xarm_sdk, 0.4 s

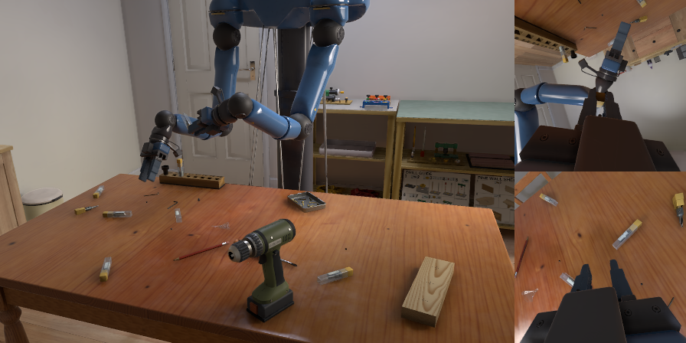R 598 -261 874, 64 5 -76, -15 -97 -20, 34. L 519 -101 1036, -14 -89 -44, 81 -36 46, 16. Base. Camera 1681 734 1367, -84 -44 -32, -45 89 -3
right.set_servo_cartesian([598.0, -260.6, 873.6, -165.6, -38.1, -17.7])
right.set_gripper_position(305)
left.set_servo_cartesian([518.9, -100.7, 1036.1, 133.6, 50.3, 27.3])
left.set_gripper_position(145)
base.move(0.0, 0.0, 0.0)

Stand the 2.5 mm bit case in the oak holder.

right.set_servo_cartesian([597.9, -260.9, 873.6, -165.6, -38.0, -17.7])
left.set_servo_cartesian([518.8, -101.1, 1036.3, 133.6, 50.3, 27.2])
left.set_gripper_position(0)
base.move(7.3, -15.1, 1.1)
